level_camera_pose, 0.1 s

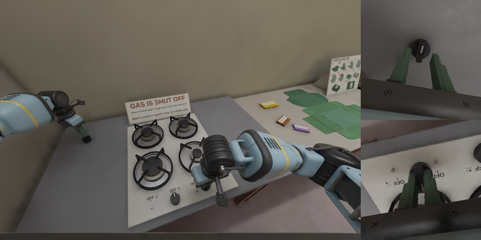R 95 481 167, 1 100 0, -95 1 -32, 11. L -511 490 422, 1 100 1, 89 0 -46, 31. Base. Head 0 44. Camera 553, 0 69 73, 100 0 0
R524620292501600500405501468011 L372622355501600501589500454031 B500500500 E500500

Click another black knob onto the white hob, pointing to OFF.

R523620291501600500405501470000
